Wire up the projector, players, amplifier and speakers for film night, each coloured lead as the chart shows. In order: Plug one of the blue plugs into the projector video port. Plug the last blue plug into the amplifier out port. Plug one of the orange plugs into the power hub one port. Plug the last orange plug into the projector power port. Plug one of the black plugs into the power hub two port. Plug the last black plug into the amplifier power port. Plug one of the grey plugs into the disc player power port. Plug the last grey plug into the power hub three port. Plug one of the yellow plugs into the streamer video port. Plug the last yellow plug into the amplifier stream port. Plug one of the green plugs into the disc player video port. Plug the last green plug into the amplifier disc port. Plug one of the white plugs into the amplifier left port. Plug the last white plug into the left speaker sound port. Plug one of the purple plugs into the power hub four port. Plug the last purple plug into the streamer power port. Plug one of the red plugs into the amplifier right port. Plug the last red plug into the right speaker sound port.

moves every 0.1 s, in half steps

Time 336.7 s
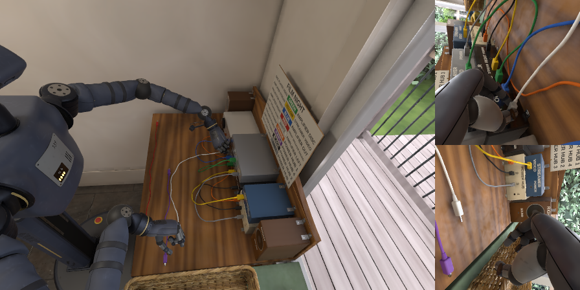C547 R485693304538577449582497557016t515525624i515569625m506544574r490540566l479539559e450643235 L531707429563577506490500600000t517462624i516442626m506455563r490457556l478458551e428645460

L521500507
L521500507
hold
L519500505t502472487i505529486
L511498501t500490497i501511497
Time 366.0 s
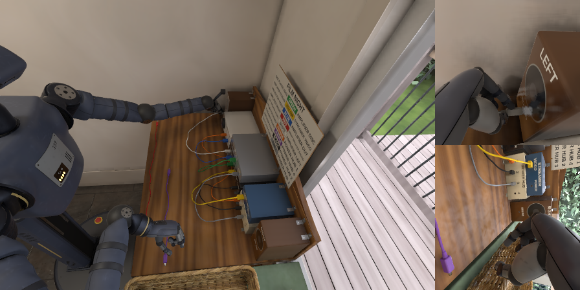C547 R485693303537578449583498556016t515525624i515569625m506544574r490540566l479539559e450643235 L527705505562578512531490405000t500461621i517448625m506456569r490459560l479461555e432666442

L498486494500504500500t516514503i498482500m500500507l500501503
R503500500500502500500 L491460489507510505500t516515503i498483500m500500502r500500504e475512517
R501500502500504500500 L480444485514520512500t511509501i499494499m500500501r500500502l501500502
R498500501500506500500 L473446476518526513500t502501500i499500500
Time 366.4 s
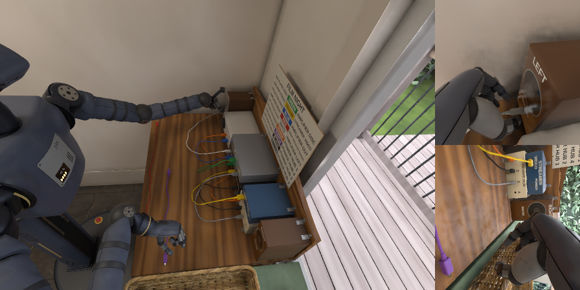C547 R485693304535578448584498555016t515525624i515569625m506544574r490540566l479539559e450643235 L524697502558580511521498402018t518476624i515431625m506456574r490460566l479461558e427670445

R498498501500508500500 L474454470518528516500i500502500m500500501l500500502
R498498501500508500500 L474462464518528516500t497498500
R500500500500508500500 L475464459518528516500i500501500l500500501
R499500498500506500500 L473470450518528516500t499499500
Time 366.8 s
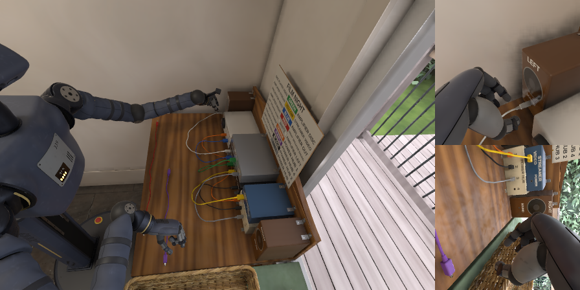C547 R485693304532578446587498550016t515525624i515569625m506544574r490540566l479539559e452644237 L518688494551585512500513401015t515474624i515432625m506457574r490460566l478461559e417674450

R498500497500508500500 L472472446520528515500
R497500500500508500500 L471478441518528516500
R497500500500506500500 L470482440518528516500e462502523
R498500501500506500500 L469486435518528516500
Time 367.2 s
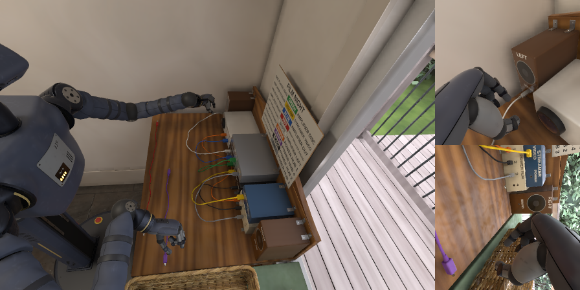C547 R484693304530578445589498545016t515525624i515569625m506544574r490540566l479539559e452645239 L511684482543589515478526406014t515474624i515432625m506457574r490460566l478461559e409676454

R497500500499508498500 L466488432518528516500
R497500500499508498500 L465490431518528516500
R497502500500506500500 L466494428518528516500
R497502500500506500500 L466498425518528516500
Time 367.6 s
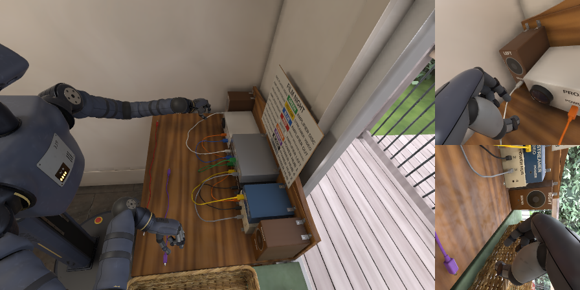C547 R484693304527578443591498541016t515525624i515569625m506544574r490540566l479539559e454646241 L503682466536591519456535417014t515474624i515432625m506457574r490460566l478461559e402676457

R497500500500508500500 L465498423518528516500
R497500500500508500500 L465500423518528516500e482494512
R497502500500506500500 L465504423518528516500e487494510
R497502500500506500500 L466506422518528516500e492498506
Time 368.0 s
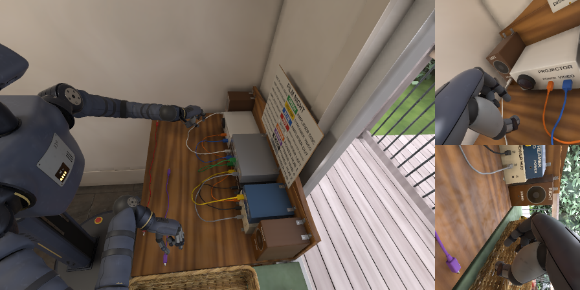C547 R483694303524578442593498536016t515525624i515569625m506544574r490540566l479539559e454648242 L495683450529592526436539434014t515474624i515432625m506457574r490460566l478461559e399676459

R497502500500508500500 L465508421518528516500
R497504500500508500500 L466508422518528516500
R497504500500506500500 L466510422518528516500
R497504500500506500500 L467510424518528516500
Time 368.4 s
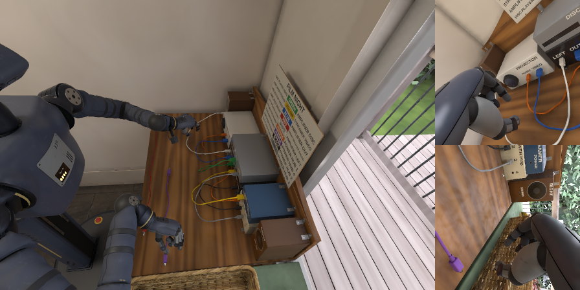C547 R482694303521578441595498531016t515525624i515569625m506544574r490540566l479539559e455649244 L488685433525591533419538455014t515474624i515432625m506457574r490460566l478461559e399677458

R496504501500508500500 L467512424518528516500
R496506501500508500500 L469514425518528516500
R497506500500506500500 L471514428518528516500e520504487
R499506498500506500500 L472514433518528516500
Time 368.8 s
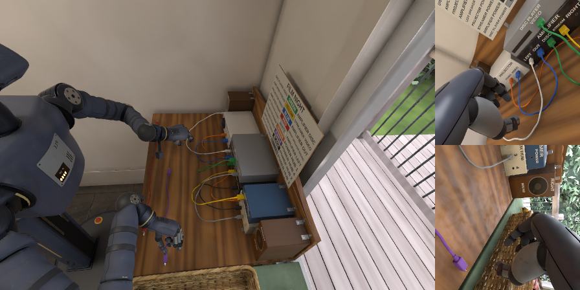C547 R481696303518578440597498526016t515525624i515569625m506544574r490540566l479539559e455651246 L481687418522589541408533478014t515474624i515432625m506457574r490460566l478461559e402678455

R497506500500508500500e506500508 L472514436518528516500
R498508501500508500500e513488513 L474514439518528516500
R498508501500506500500e517478515 L477512442518526516500
R498508501500506500500e517476515 L479512448518526516500
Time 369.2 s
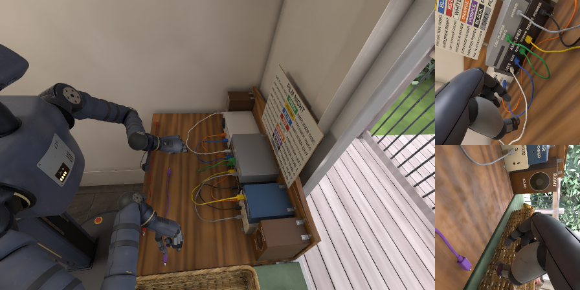C547 R481697303515578439598498521016t515525624i515569625m506544574r490540566l479539559e458649248 L475690405521585549403523502014t515474624i515432625m506457574r490460566l478461559e407680451

R499508498500508500500e514480514 L480512452518528516500
R499510498500508500500e512486511 L482512458518528516500
R498510501500506500500e510490513 L483512462518528516500
R500510500500506500500e509490511 L486508470517524515500
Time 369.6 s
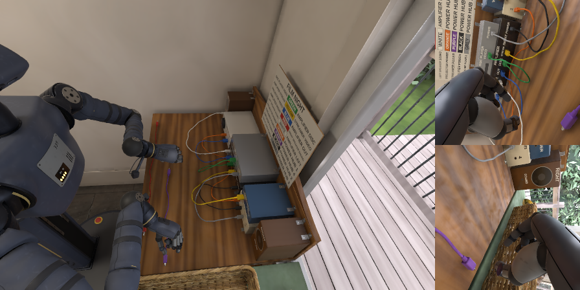C547 R481699303512578438599497515016t515525624i515569625m506544574r490540566l479539559e460645251 L471692397522580556403509524014t515474624i515432625m506457574r490460566l478461559e411680448

R500510500500506500500e506494508 L491506479513520513500
R498514501 L493506482509514508500
R498516501 L494504487504508505500
L497502492
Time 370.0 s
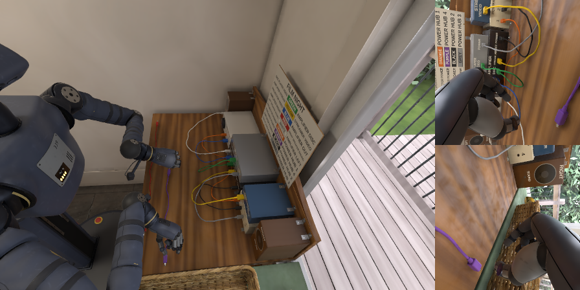C547 R480702303510578438599498513016t515525624i515569625m506544574r490540566l479539559e461645252 L470693393523578559406503533014t515474624i515432625m506457574r490460566l478461559e413680446

R499504498 L499500498500500500500
hold
hold
B499500500
B492500500
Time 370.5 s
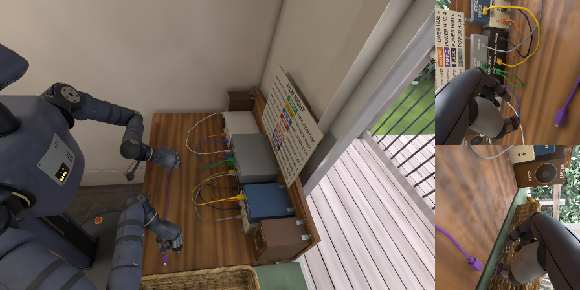C547 R480703303510578438599498513016t515525624i515569625m506544574r490540566l479539559e461646252 L470693393523578559406503533014t515474624i515432625m506457574r490460566l478461559e413680446

B482500500
B477500500
B484500500
hold
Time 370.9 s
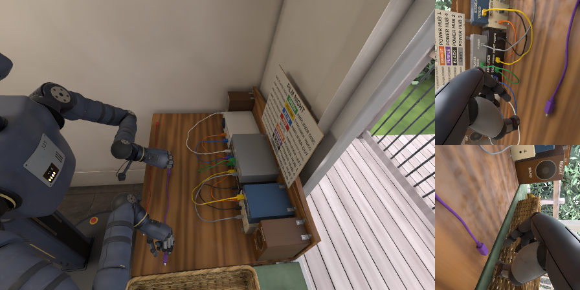C547 R472702302511578438599497513016t515525624i515569625m506544574r490540566l479539559e453646251 L461693392523577559406503533014t515474624i515432625m506457574r490460566l478461559e406680445

hold
hold
hold
hold
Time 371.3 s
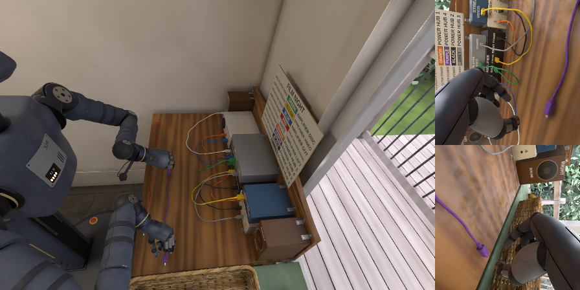C547 R473703302510578438599498513016t515525624i515569625m506544574r490540566l479539559e453646251 L463694393523578559406503533014t515474624i515432625m506457574r490460566l478461559e406680445

hold
hold
R503504500
R503512500t500502500i500497500
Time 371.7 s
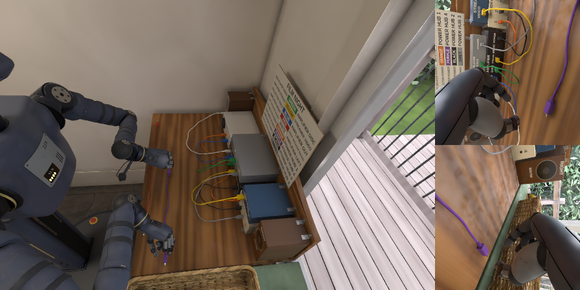C547 R473703302510578438599498513016t515525624i515569625m506544574r490540566l479539559e453646251 L463693393523578559406503533014t515474624i515432625m506457574r490460566l478461559e406680445

R503522500t501510498i501489497m500500498r500500498l500500499
R506534501t500502500i500497499m500500501r499500500l500501500
R507540502t500510497i501490497m500500499r500500499l500500499
R506538501t499497501i499504501m500500501r500500501l500500501
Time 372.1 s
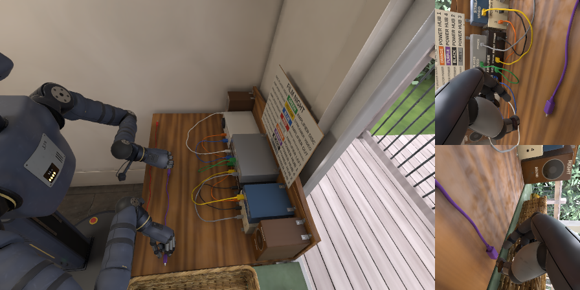C547 R474709302510578438599498513006t516531623i516561624m506544574r490540565l479539559e453649252 L463693392523578559406503533014t515474624i515432625m506457574r490460566l478461559e406680445

R503532500t500505499i500496499m500500499r500500499l500500499
R500522500t500495502i499506502m500500501r500500501l500500501
R500512500t501505499i501496499m500500499r500500499l500500499
R500506500t500495501i499505501m500500501r500500501l500500501
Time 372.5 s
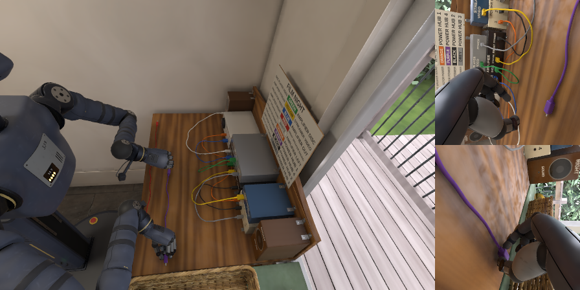C547 R475714303510578438599497513005t514532623i516562624m506544574r490540565l479539559e452651253 L463693393523578559406503533014t515474624i515432625m506457574r490460566l478461559e406680445

Rt501495501
Rt501494502i499505502
Rt502493502i499504502
Rt502500501i500500501
Rt502504500i501496500
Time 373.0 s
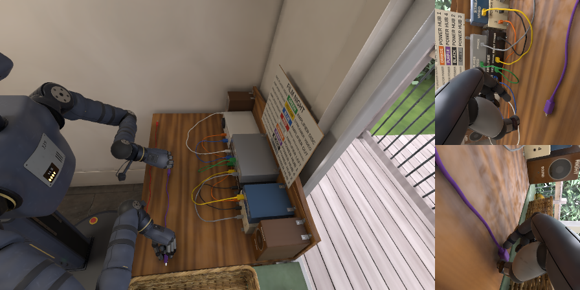C547 R475714303511578438599497513009t513529624i515564625m506544574r490540566l478539560e452651253 L463693393523578559406503533014t515474624i515432625m506457574r490460566l478461559e406680445

Rt502505500i501495500
Rt502506500i501494500
Rt502505500i501494500
Rt501505500i501492499
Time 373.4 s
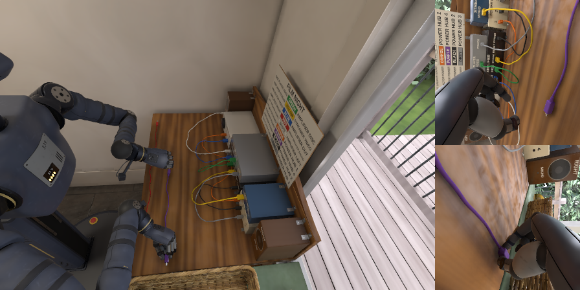C547 R475714303511578438599497513003t514534625i515561627m506544574r490540566l478539560e452651253 L463693393523578559406503533014t515474624i515432625m506457574r490460566l478461559e406680445

R498506497t501505500i501491499
Rt501502499i501494498
Rt502511496i502485495m500500498r500500499l501500499
Rt503521492i504476490m500500497r500500497l501500497
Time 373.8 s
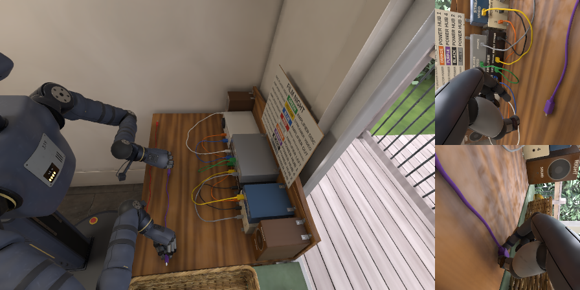C547 R475714303511578438599496513000t514537624i516560627m506544573r490540565l479539559e452651253 L463693393523578559406503533014t515474624i515432625m506457574r490460566l478461559e406680445

Rt504526489i506470486m500500497
Rm500500497r500500497l501500497
Rm500500497r500500497l501500498
Rt508525489i504471486m500500497l500500498
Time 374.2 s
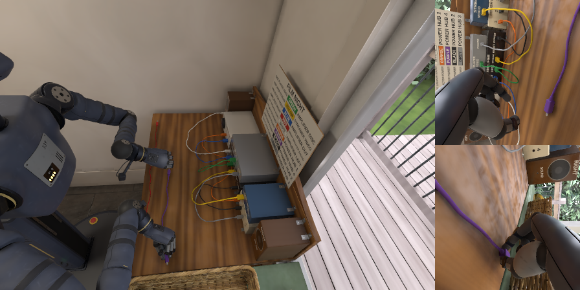C547 R475714303511578438599497513000t511537624i516558626m507544569r490540561l479539556e452651253 L463693393523578559406503533014t515474624i515432625m506457574r490460566l478461559e406680445

Rm500500497r500500497l500500498
hold
Rt507526489m500500497r500501497l500501498
hold
R499504496500498503500t506526489m500500497r500501498l500501498
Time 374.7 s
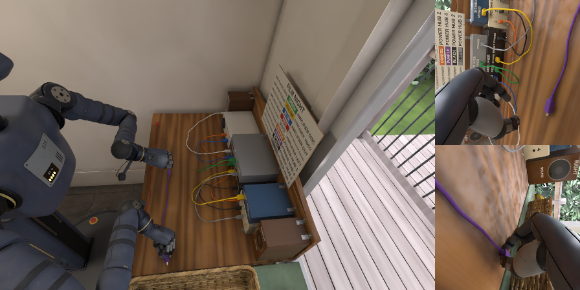C547 R475714303511578438599497514000t511537624i516558626m507544566r490541558l479540553e452651253 L463693393523578559406503533014t515474624i515432625m506457574r490460566l478461559e406680445

R499494496500496503500 L502500499500498500500
R498480497500492503500e503480490 L502500499500492500500
R497464500500484500500t506522491i505474488m500501498r499501499l500501499e503468482 L502498499500484500500
R496458501500474500500t504514495i503482493e499462473 L503498498500478500500e512520460
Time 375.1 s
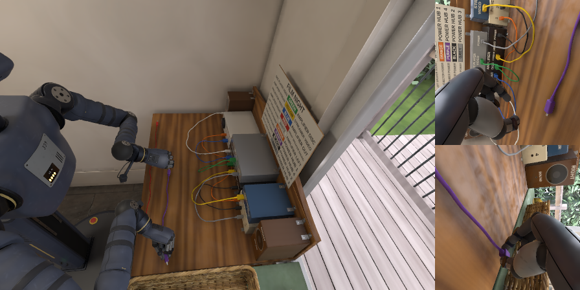C547 R474710303515578439598498520000t510537624i516558626m507544563r490541557l478541552e452648251 L463693393519578560404503527014t515474624i515432625m506457574r490460566l478461559e407681443

R496464501500468500500t504512496i503485494r500501499l500501499e494464467 L505500496500474500500e479562422
R497472502500466500500t503512496r500502499e491466466 L503506498500470500500e448588390
R497482502500472500500i502485495 L503514500501468502500e448574390
R497490502500480500500i501486495 L504522502501468502500e463548409
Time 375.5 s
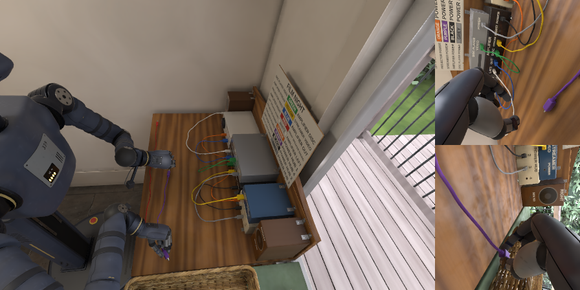C547 R474704303528578444591498542000t510536624i517557626m507545562r490543556l478542551e451641244 L463694392506578562400502506014t515474624i515432625m506457574r490460566l478461559e400695423

R500498503500488500500 L504530502502470499500e475528436
L503534500502474499500e482516458
L500532500500484500500
R498500501 L500524500500492500500
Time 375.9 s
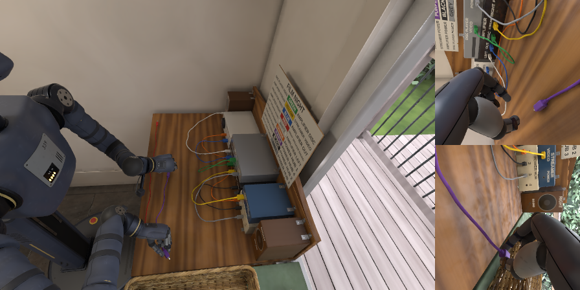C547 R474703304531578445588498547000t510536624i516558626m507545562r490543556l478542551e450640243 L463701392494578562401502488014t515474624i515432625m506457574r490460566l478461559e396699413

Rt502513496 L500514500
hold
hold
hold
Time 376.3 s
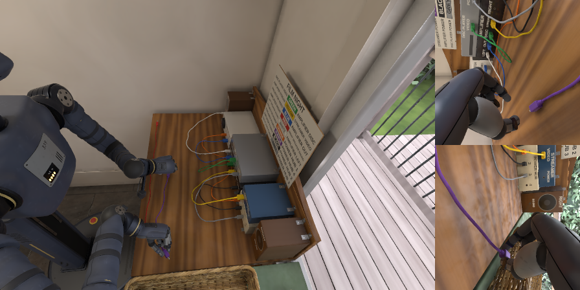C547 R474703304531578445588498547000t509536624i516558626m507545562r490543556l478542551e450640243 L463703392493578562401502486014t515474624i515432625m506457574r490460566l478461559e395700413

L499506498500508500500t500499500i500501500
L498516497500516500500t501490498i501510498m500500498r500500499l501500499
L494530492500520500500t500498500i500502500m500500501r500499500l501500500
L494540489502520499500t501489497i502510497m500500499r500499498l500500499
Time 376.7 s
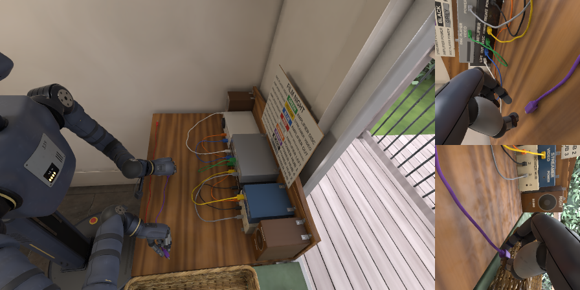C547 R474703304531578445588498547000t509536624i516558626m507545562r490543556l478542551e450640243 L463706392499578563400502496006t515468623i516438624m506457573r490460565l479461559e392700416

L495542491500514500500t500504501i500497501m500500501r500500501l500500501
L498536494500506500500t500496499i500505499m500500499r500500499l500500499
L499524496t499506502i498495502m500500501r500500501l500500501
L499514498
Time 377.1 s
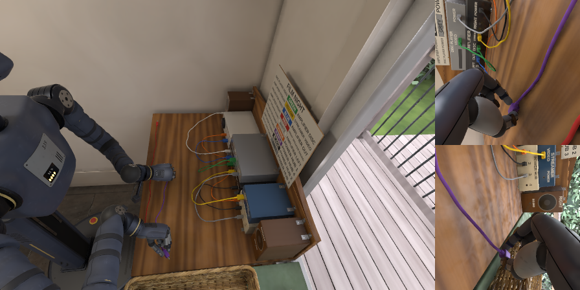C547 R474703304531578445588498547000t509536624i516558626m507545562r490543556l478542551e450640243 L463714390503577563400502502004t515467623i516439624m506457573r490460565l479461559e388701418

hold
L500502500
Lt501503500i500499500
hold
L498502501t502496500i501505500
Lt501496501
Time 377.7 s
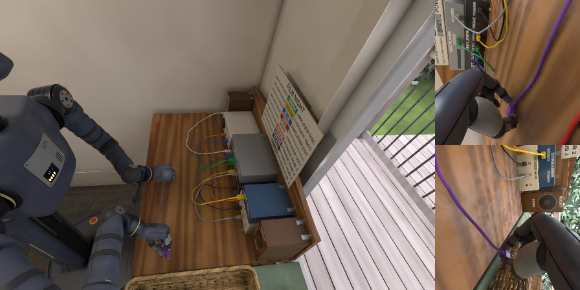C547 R474703304531578445588498547000t509536624i516558626m507545562r490543556l478542551e450640243 L463714390503577563400502502009t514470624i515435626m506457574r490459566l478461560e387701418

Li500506500
R500500500 Lt501495500i501507500
L501502502t502494500i501507500
Lt501494499i501508499
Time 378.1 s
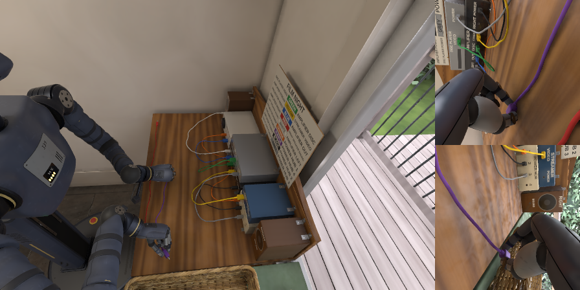C547 R474703304531578445588498547000t509536624i516558626m507545562r490543556l478542551e450640243 L463714390503577563400503502002t514466625i516441627m506457574r490459566l478461560e387701418

Lt501493498i501508497
Lt502483494i503517493m500500497r500500498l500500498
Lt504474489i505526487r500500497l501500497
Lt504473488i506528486m500500497
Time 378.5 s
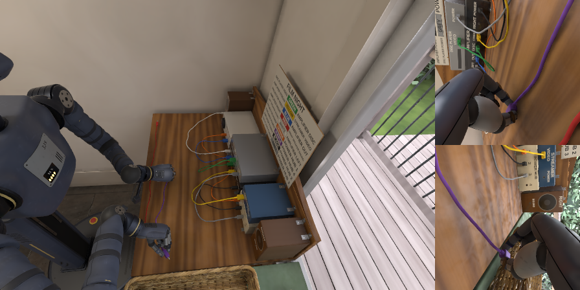C547 R474703304531578445588498547000t509536624i516558626m507545562r490543556l478542551e450640243 L463714390503577563400503502000t514464624i516442626m506456572r490459564l479461558e387701418

Li506529486m500500497r500500497l501499497
Lm500500497r500500497
Lm500500497l500500498
Lm500500497r500500497l500500498
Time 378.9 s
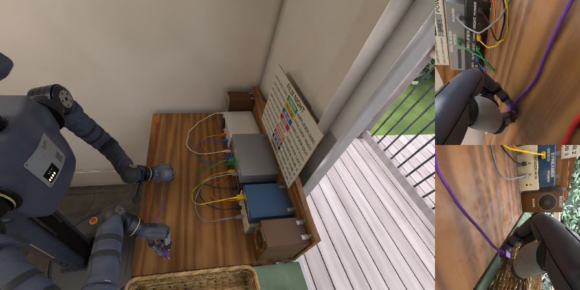C547 R474703304531578445588498547000t509536624i516558626m507545562r490543556l478542551e450640243 L463714390503577563400503502000t514464624i516443626m506456568r490460561l479460555e387701418

hold
Lm500500497r500499497l500499498
hold
R500498500 L498500501m500500497l500499498
R500484500 L500492500m500499498r499499498
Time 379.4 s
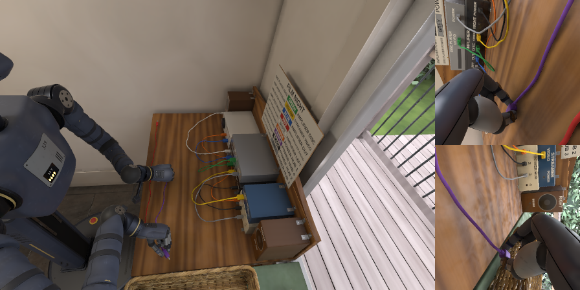C547 R474703304531578445588498547000t509536624i516558626m507545562r490543556l478542551e450640243 L463714390503577563400503502000t514464624i516443626m507456565r491459557l479459552e387701418

R501464502 L500480500500502500500t503477491i505525489m500499498l500499499
R504434502500492500500 L503460498500508500500t502484495i503517494m500499498l500499499
R507410502500484500500 L506442498500518500500t502488496i503514495r500498499
R515396506502478499500e484430464 L515430496500528500500e533486522
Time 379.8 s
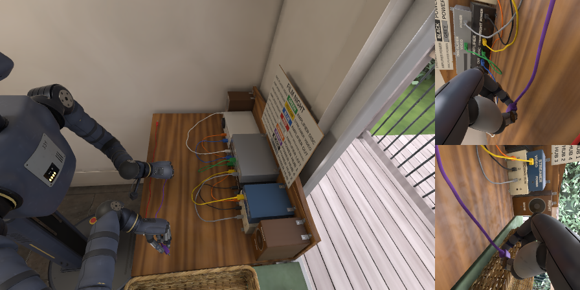C547 R475690304534578447585497552000t509536624i516558626m507545562r490543556l478542551e449633239 L464706390507577563400502509001t514465624i516443626m507455562r490458556l478458551e390700419

R522394511502472499500e477426462 L523426494500534500500t502487496r500499500e541482526
R530398515500468500500e472434461 L532428492500536500500i501514495e545478521
R536410517500468500500t503514495i503484494e470446465 L538430487500538500500
R546424520502468499500t503517494i503481493 L546436484503538500500t503485495i502515494m500500501
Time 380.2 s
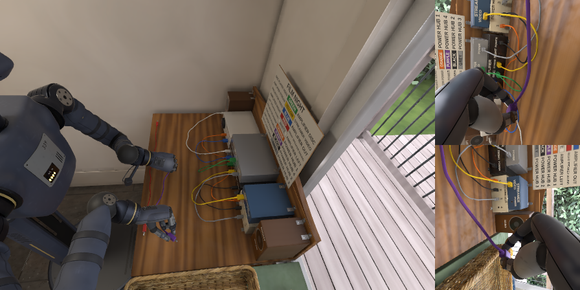C547 R482669308545578456572497569000t509536624i516557626m507545562r490543556l478542551e444619232 L471691388524577559406502535002t514465624i516443626m507455562r490457556l478458550e399695424

R553438522502468499500t504520493i504479491 L552442482503538500500t503482494i503518493
R557452524502468499500t505522492i504477490 L558448480500538500500t503479493i503520492
R560466527502466499500t506524490i505474488 L563452476500540500500t504477491i503523490
R562482527502466499500t507527489i505473487 L564458472500540500500t504475490i503525488
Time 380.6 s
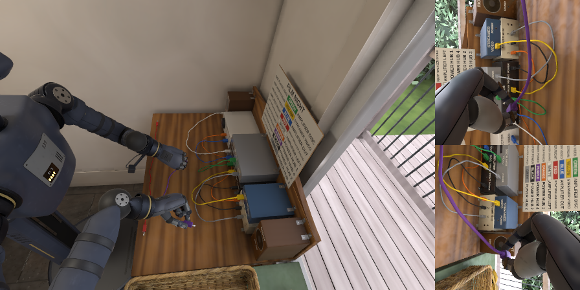C547 R494658313555578469553496585000t506537623i517556626m507545562r490543556l478542551e440614229 L483679383539577551420501560001t514464624i517443626m507455563r490457556l478458550e410689425

R567496526503466498500 L565464469500538500500t505473488i504528486
R568512528503468498500t511526490e508500507 L565470466500538500500
R568528528502468499500t514525490i503477488 L564476465500540500500
R568544528502466499500t517524492i504476488 L563484460500540500500
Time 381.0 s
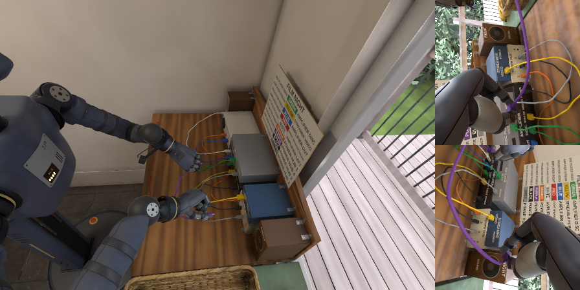C547 R509660320562577484531494595000t500540621i518552624m507545562r490543556l478542551e442614231 L498672375552577538441500580000t514464624i516443626m507455563r490457556l478458550e420682425

R567558526502466499500 L560490457500540500500
R564574523502466499500 L557496452500538500500
R559586520500468500500 L551502452500538500500
R550588514500472500500t518525491 L541508452499534498500
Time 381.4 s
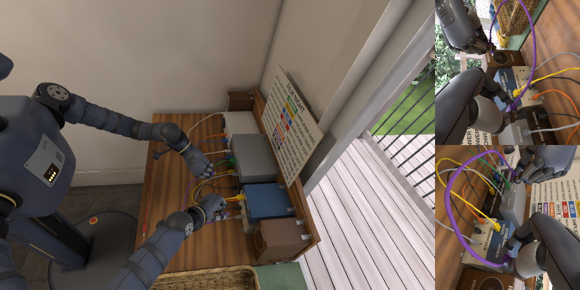C547 R523674326563577500507494600000t499540621i517550624m507545562r490543556l478542551e449618238 L510671364560577522466500594000t514464624i516443626m507455563r490457556l478458550e428675423

R543582512500476497500 L530510458499528498500
R537584509500478497500e517588528 L524512460500526500500
R535596508500478497500t518519495i503483492e507618528 L522516454500526500500t505476490i504526488e522474495
R531602506502482499500t518514497i502488495e502614534 L518520452500520500500t504483494i503518493m500500499e519476495
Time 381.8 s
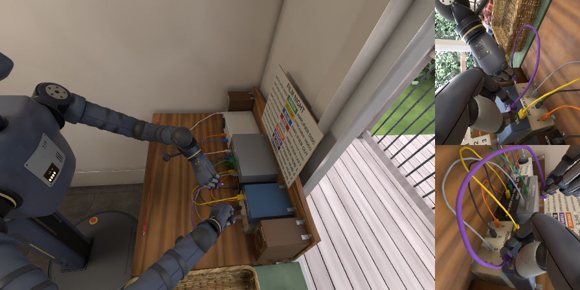C547 R532693328563577511490493599000t498540621i517549624m507545562r490543556l478542551e453634245 L517674354564576509486500599000t514464624i517443626m507455563r490457556l478458550e432671420

R525592506t518517496i503486493e501588537 L512520460t504486495i502515494
R522568505t517511499i501492497e502560534 L505514471t503487496i501514495
R524532504e506530531 L500506484t503487496
R521506504e503512520
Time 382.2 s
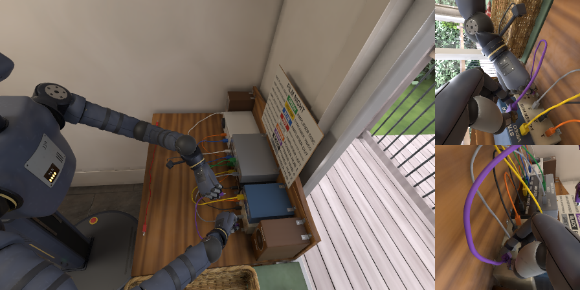C547 R537708329563576514486493599000t500537622i517551625m507545562r490543556l478542551e453648252 L519677348564576507489500599001t515465624i517443626m507455562r490457556l478458550e434670417

hold
Rt513515497i501489495
Rt511515497i501488495
hold
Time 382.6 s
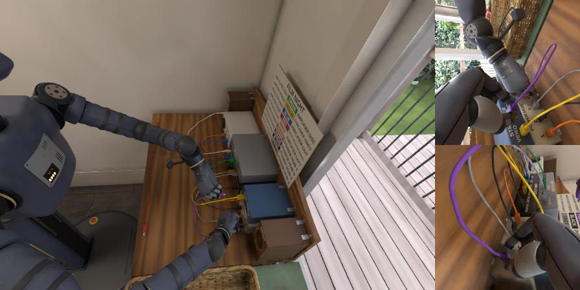C547 R539707329563576514487493599000t503535624i516553625m507545562r490543556l478542551e454648254 L518677348564576507489500599001t515465624i517443626m507455562r490457556l478458550e434670417

hold
R501500502499510496500t509516496
R501502502499520493500
R501500502502520493500
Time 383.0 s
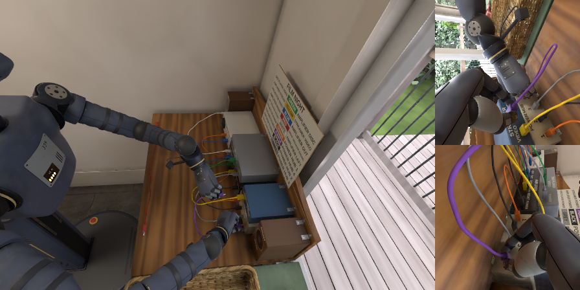C547 R539708329566575509493494600000t503535624i516553625m507545562r490543556l478542551e454645253 L518677348564576507489500599001t515465624i517443626m507455562r490457556l478458550e434670417

R499502506502516496500
R498502507501514494500t508515496i502487495e526424523
R501500502499510496500t508517495i503485494e528416529
Rt508519494i503483493
